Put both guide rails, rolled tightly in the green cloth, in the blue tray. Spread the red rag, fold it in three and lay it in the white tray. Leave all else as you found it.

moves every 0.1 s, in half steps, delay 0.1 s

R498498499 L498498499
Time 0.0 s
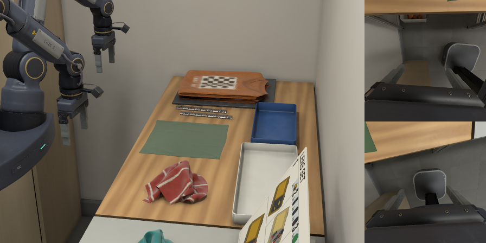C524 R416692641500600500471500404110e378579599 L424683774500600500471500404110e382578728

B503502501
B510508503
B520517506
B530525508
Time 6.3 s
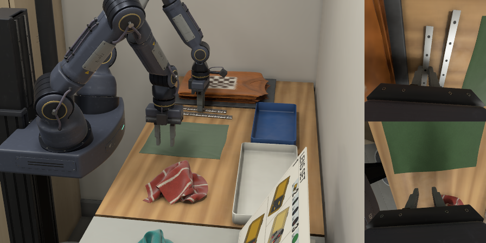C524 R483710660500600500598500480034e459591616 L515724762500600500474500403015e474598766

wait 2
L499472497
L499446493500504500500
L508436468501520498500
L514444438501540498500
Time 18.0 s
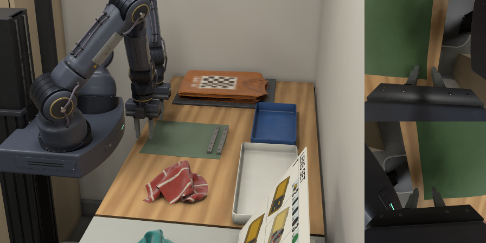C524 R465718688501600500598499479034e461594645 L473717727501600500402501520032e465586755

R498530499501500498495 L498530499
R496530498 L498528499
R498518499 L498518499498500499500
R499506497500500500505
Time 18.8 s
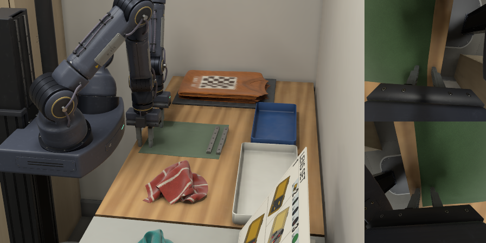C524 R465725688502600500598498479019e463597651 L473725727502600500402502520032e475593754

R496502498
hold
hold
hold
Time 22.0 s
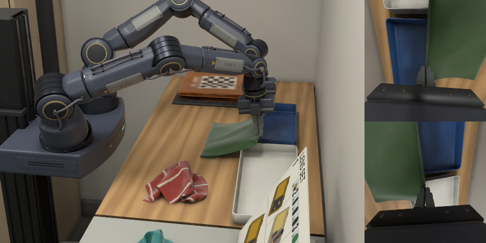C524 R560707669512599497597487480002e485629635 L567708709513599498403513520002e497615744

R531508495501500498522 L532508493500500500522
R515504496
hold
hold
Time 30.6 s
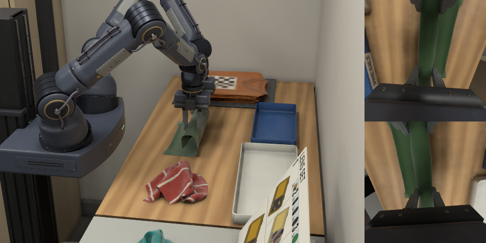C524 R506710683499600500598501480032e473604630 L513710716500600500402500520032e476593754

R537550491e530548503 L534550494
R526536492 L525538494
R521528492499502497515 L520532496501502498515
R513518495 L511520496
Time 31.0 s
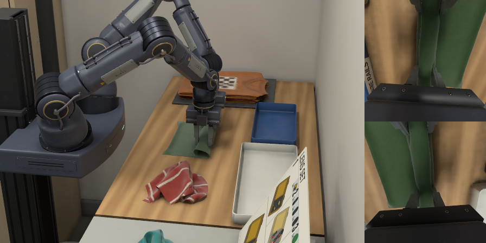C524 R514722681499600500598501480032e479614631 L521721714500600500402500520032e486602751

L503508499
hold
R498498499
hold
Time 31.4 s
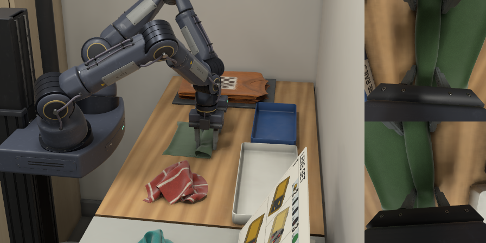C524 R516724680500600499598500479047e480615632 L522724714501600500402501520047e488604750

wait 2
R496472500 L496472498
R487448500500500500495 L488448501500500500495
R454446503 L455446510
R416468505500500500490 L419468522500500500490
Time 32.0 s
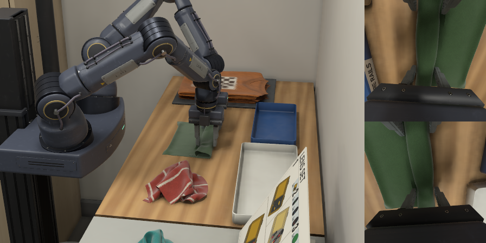C524 R516719681500600499598499479047e478612631 L522719714501600500402501521047e485601751

R390484508 L394484527
R383494509500500500486 L388494531500500500496
R395498508 L399498526
R418500505 L420500520
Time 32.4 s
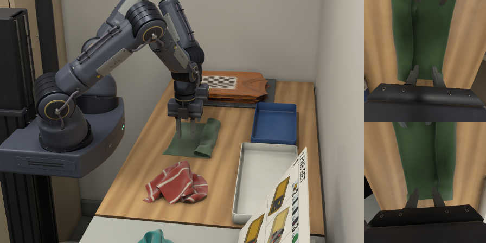C524 R496715682501600499598499479033e471602632 L503715719501600500402501521033e474592754

R454498503 L455498510
R480500500
hold
hold
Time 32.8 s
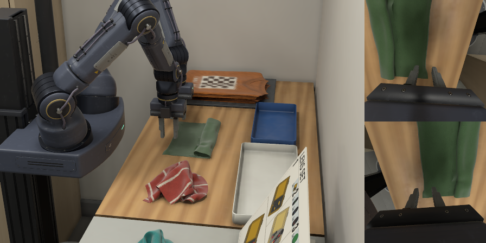C524 R485715683501600499598499479033e467598635 L493715722501600500402501521033e469588755

hold
hold
R500512500500500500503 L500514500500500500503
R502526501501500498500 L504530502
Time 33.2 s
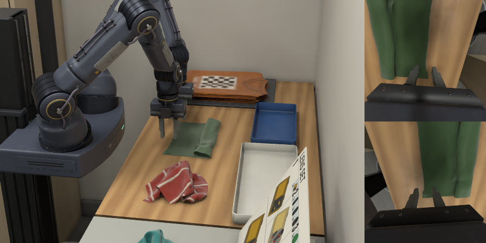C524 R485715683500600499598500479033e468598634 L493715722501600500402501521033e469588755

R502534501 L504536502
R498532499 L500532500500500500496
R496532498500500500496 L498530499
R498528499 L498528499e525520494
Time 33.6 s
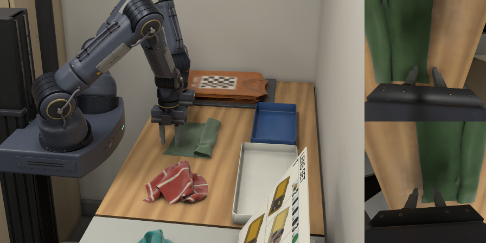C524 R486721684501600500598499479036e470601638 L494721723501600500402501521036e476592753

R498518499 L498516499e516514499
L498504499
hold
R498502499502500501467 L498504499500500500468
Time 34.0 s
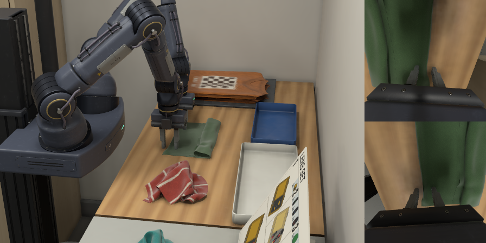C524 R486725684501600500598499479032e471603639 L494725723501600500402501521032e479595752

hold
R496502498
hold
hold
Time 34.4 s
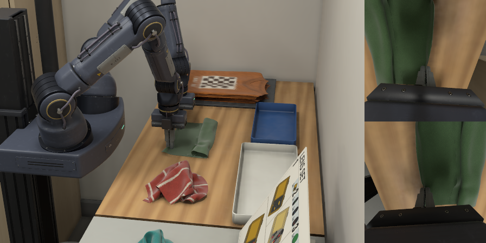C524 R486725684501600500598499479002e471603639 L494725723502600500402502521002e479595752

hold
hold
R510478494 L507480499501500503500
R528454491497500501500 L524454496
R559436488 L555438491501500503500
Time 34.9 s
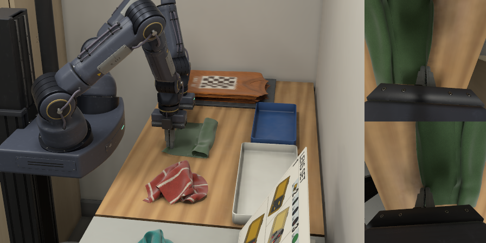C524 R486724684501600500598499479002e471603638 L494724723501600500402501521002e478594753

R584442482 L581442483501500503500
R605462479e522526457 L602462480
R610486477 L610486479
R600514481500500500500 L600514481
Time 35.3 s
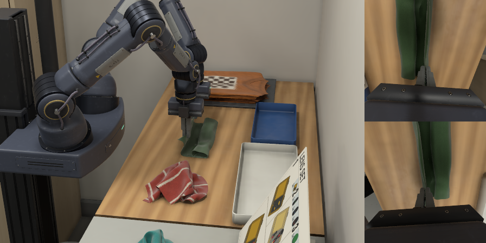C524 R503713681500600500598500479002e472603629 L510713720499600500402499521002e476594756

R583532484 L581532483
R561532487 L561530489
R550522488 L551520491
R545512490 L546510491
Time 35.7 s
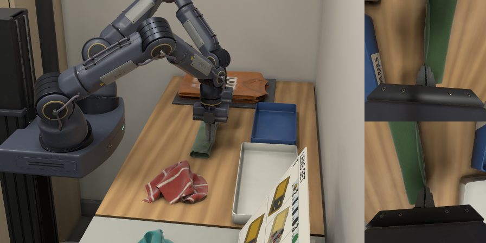C524 R521717677500600500598500479002e479614628 L528718716499600500402499521002e486604753

R545508490 L545506490
R545504490 L545504490
R542504491500500500522 L542504491500500500522
R525502494 L528502493
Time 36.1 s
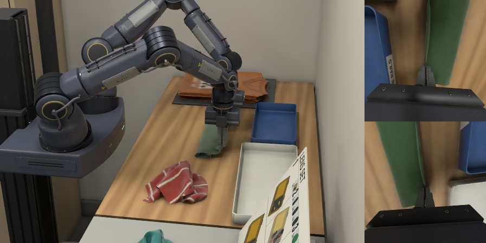C524 R530719675500600500598500479002e482620629 L537719715499600500402499521002e491609751

hold
R498498499 L496498498501500498500
hold
hold
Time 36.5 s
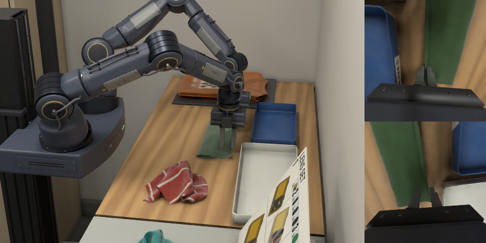C524 R534720674500600500598500479024e483622629 L541720714499600500402499521013e493611750

hold
hold
hold
R490472498 L492474498
R477446492 L483450499500500500506
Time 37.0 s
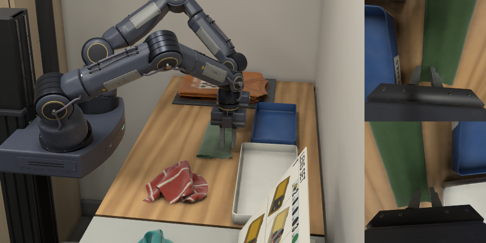C524 R534720674500600500598500479024e483622629 L541720714499600500402499521024e493611750

R455434470 L473450492
R432442443 L464468483500500500513
R421448428 L460484477
R416452420 L459488474501500498513
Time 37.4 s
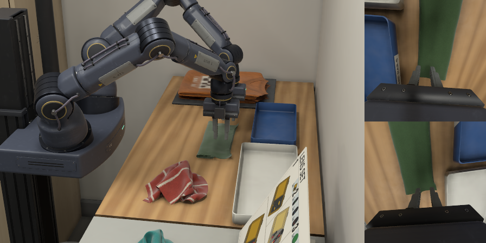C524 R526709669500600500598500479024e477610622 L536712712499600500402499521030e488605751

R417458419 L463492476
R414462415500500500504 L463494476500500500504
R416470412 L467496476
R417478408499500502510 L474498476500500500504
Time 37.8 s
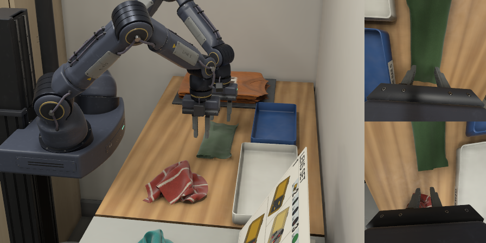C524 R511701655501600500598499479024e462596609 L530710708500600500402500521047e486601749

R423490406e425468438 L479502479
R423496402499500502505 L481504480500500500503
R425498401 L481504480
R425500401500502500505 L483502479498500499503
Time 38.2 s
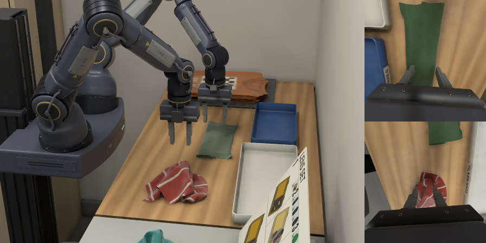C524 R493697634501600500598499479039e446588596 L524711703500600501402500521054e485599746

R428504404500508500500 L485502480
R431512408500520500500 L486504482500500500500
R445524421499542502500 L487504485
R461536437499560502500 L491502491
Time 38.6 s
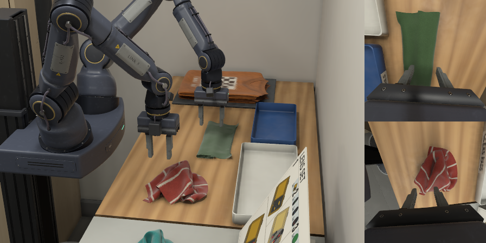C524 R478698614501600500596499473044e429583590 L521712699500600500402500520057e486599744

R475540450499568502500 L494502495
R480536462500562500504 L495502496500500500505
R486522478500540500500
R493508492
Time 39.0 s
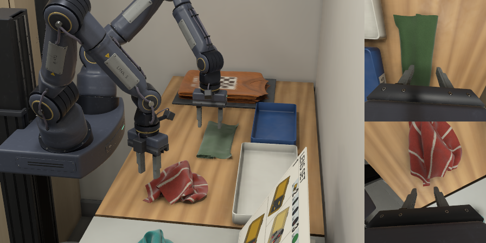C524 R472706603500600500576500435044e428584589 L520712697500600500402500520057e486599743

hold
R499498502498500499497 L497498501500500500497
hold
hold
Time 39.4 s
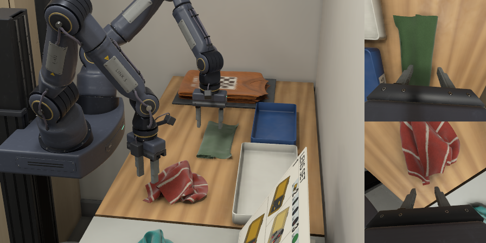C524 R471707602500600500571500430048e429584589 L520712697500600500402500520062e486599742

R498500499500500500507
hold
hold
R499498502
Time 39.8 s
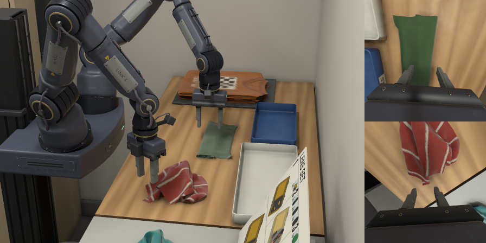C524 R471707602500600500571500430045e429584589 L520712697500600500402500520059e486599742

hold
L499500502
R498498504
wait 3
L499516502500498500500
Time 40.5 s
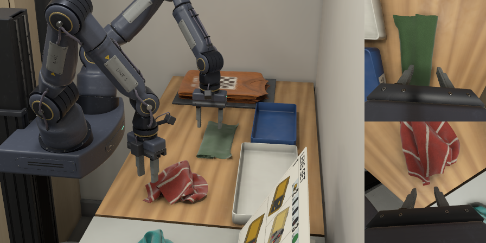C524 R471707603500600500571500430045e429584589 L520712697500600500402500520059e486599742

L502534501500496500500e521522499
L500542500
L500538500498498499500
L499534502
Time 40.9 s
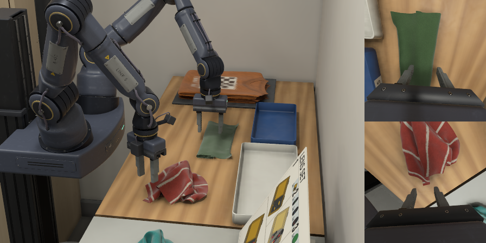C524 R471707603500600500571500430045e429584589 L520718697500600500402500519059e489603742

L499532502
L497520501
hold
hold
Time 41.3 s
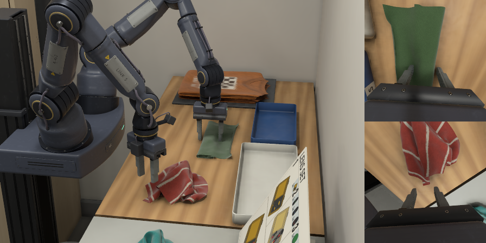C524 R471707603500600500571500430045e429584589 L520724697500600500402500518059e492606740

L500498500500500500460
L500498500500500500460
L498500499500500500460
L497500501
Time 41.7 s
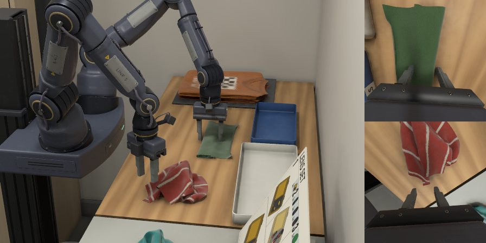C524 R471707603500600500571500430045e429584589 L520724697500600500402500518059e492606740

L497498501500500500460
L499498502500500500490
L499498502500500500490
L499498502500500500490
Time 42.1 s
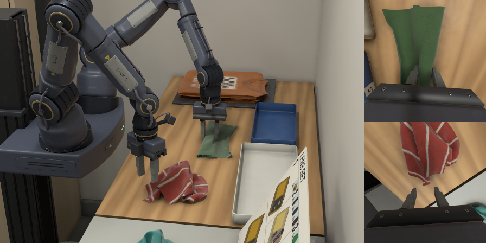C524 R471707603500600500571500430045e429584589 L520724697500600500402500518033e492606740

L497498501501500498490
hold
L498500499500500500500
hold
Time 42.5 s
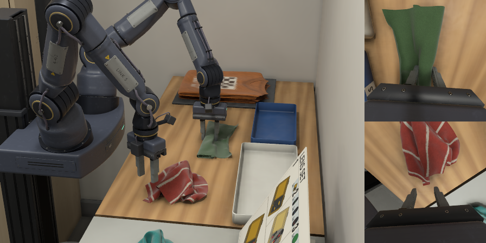C524 R471707603500600500571500430045e429584589 L520724698501600500402500518033e492606740

hold
hold
hold
L504470502
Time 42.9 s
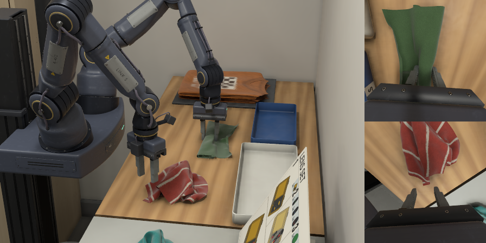C524 R471707603500600500571500430045e429584589 L520724698500600500402500518033e492606740

L509440504
L524410511
L534398521499498497500
L560408537500498496500
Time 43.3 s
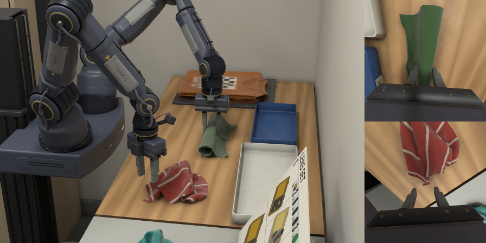C524 R471707603500600500571500430045e429584589 L522717698500600500402500518033e488602743

L580430551499498493500
L591452561499498493500
L598456564500498491500
L599466562499498493500
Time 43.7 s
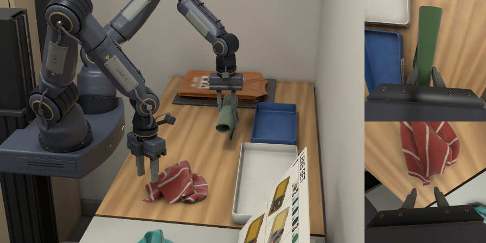C524 R471707603500600500571500430045e429584589 L537700707503600499402503517033e484599749

L598476555499498493500
L587508536499498493500
L577536519
L565556502
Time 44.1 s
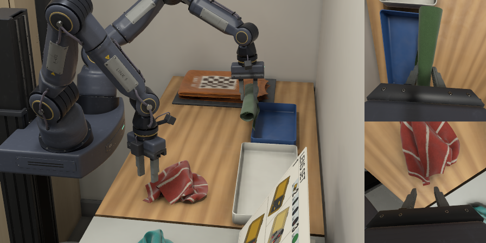C524 R471707603500600500571500430045e429584589 L557696718508600498402508516033e489606751

L557558496
L553554492
L550546493
L549540490
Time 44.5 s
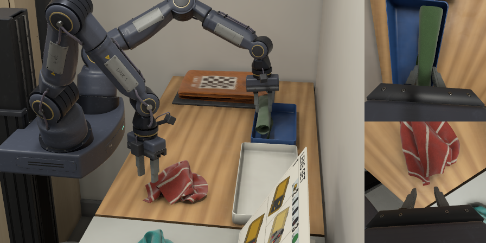C524 R471707603500600500571500430045e429584589 L570709718508600498402508515033e498619747

L548538492
L548538492
L547536494
L537530493
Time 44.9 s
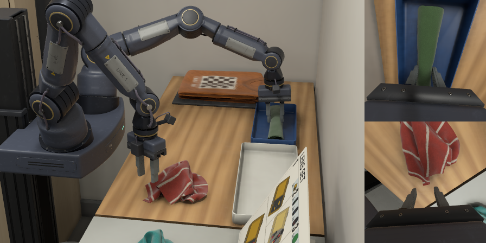C524 R471707603500600500571500430045e429584589 L581718716508600498402508515033e505633740

L524522496501500498517
L512510499
hold
hold
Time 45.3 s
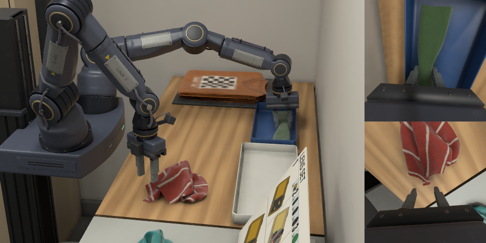C524 R471707603500600500571500430045e429584589 L587722715509600499402509515033e508644733

hold
hold
hold
hold
L497472501
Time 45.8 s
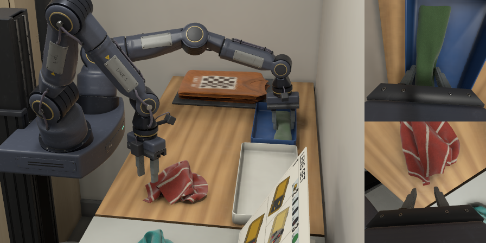C524 R471707603500600500571500430045e429584589 L587723715509600499402509516050e508644733

L497440501
L496410498
L490404493500500500503
L466414473499500502500
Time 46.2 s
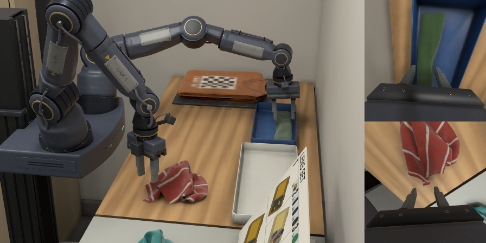C524 R471707603500600500571500430045e429584589 L587710715509600499402509516050e507638734

L434442451498500504497e475420521
L412468434e467416522
L404486431501500503493e469430510
L400494426500500504500e472442498
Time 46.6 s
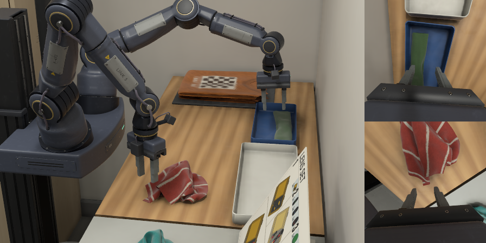C524 R471707603500600500571500430045e429584589 L574700705508600498402508516047e501622737

L402496427500498504500e476450491
L403494425500500504500
L401494424500500504497
L402494427500500504500
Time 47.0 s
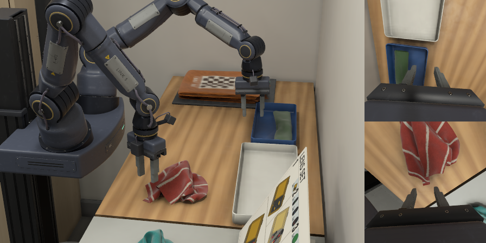C524 R471707603500600500571500430045e429584589 L556699692506600499401506515046e495610736

L402494427500500504500
L403494425500500504500
L403496425500500504497
L404498426500502504507
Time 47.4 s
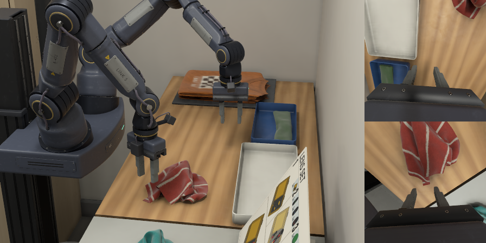C524 R471707603500600500571500430045e429584589 L534698675503600500401503515040e491603730

L404500428500506504500
L404510428500512504500
L405520429499522502497
L406536431499534502507
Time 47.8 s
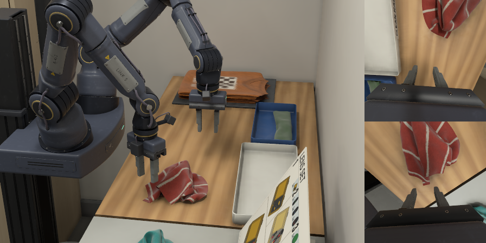C524 R471707603500600500571500430045e429584589 L514700660500600500402500521040e488599722

L414544438500540500500e510522447
L425546447500540500500
L444534458500532500500
L466520478500520500500
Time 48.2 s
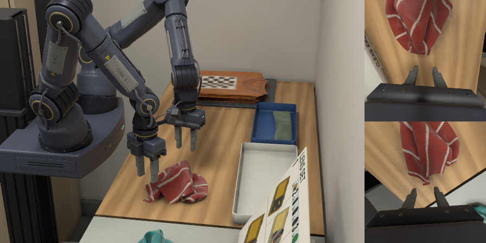C524 R471707602500600500571500430045e429584589 L498708647500600500411500546037e488602710

hold
L499500502497500501503
hold
L499498502500500500496
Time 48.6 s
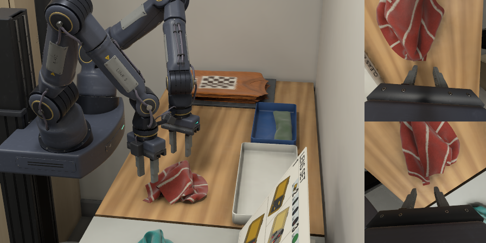C524 R471707602500600500571500430045e429584589 L495710645500600500414500551040e489604707

hold
hold
L499498502500500500506
hold
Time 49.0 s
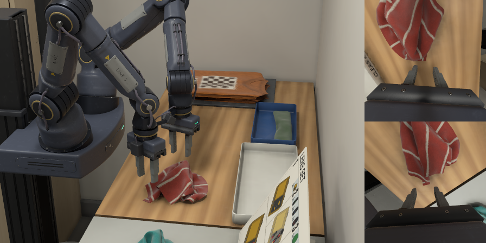C524 R471707602500600500571500430045e429584589 L495710645500600500414500551037e489604707

R500502500 L499502502
R499522497500502500500 L502516501
R501546494500506500500 L507530499
R501558494500506500500 L506542496
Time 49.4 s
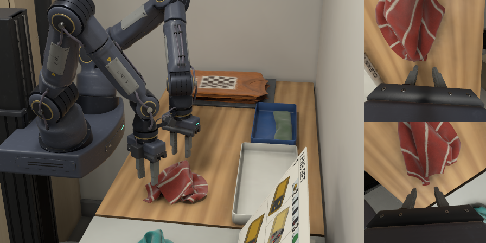C524 R471710602500600500570500429045e431584589 L496712645500600500414500551036e489605707

R500556496 L503546495500500500503
R498546499 L495542491
R499536502 L492536489498500499495
R499524502 L488526488
